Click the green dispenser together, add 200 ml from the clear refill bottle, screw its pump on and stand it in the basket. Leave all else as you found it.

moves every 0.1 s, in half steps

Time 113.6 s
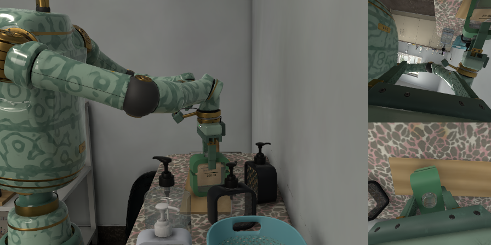C513 R519603561501600500480500598053e476542502 L488565587473517405596499472110e446557685

hold
hold
R500498500
hold
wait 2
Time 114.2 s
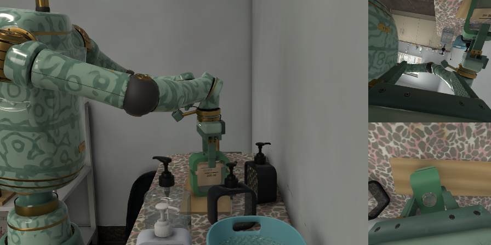C513 R518602561500600500480500598053e476541502 L488565587473517405596499472110e446557685

R500498500
hold
R498498499
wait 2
R500486500
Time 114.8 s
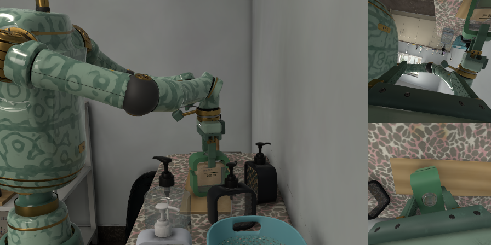C513 R518602561500600500480500598053e476541502 L488565587473517405596499472110e446557685

R500474500
R498472499
R497480500
R499506502
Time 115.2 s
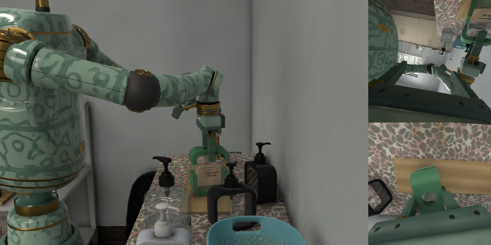C513 R518597561501600500480500598053e477538501 L488565587473517405596499472110e446557685

R500532500
R500540500
R498532499
R498526499
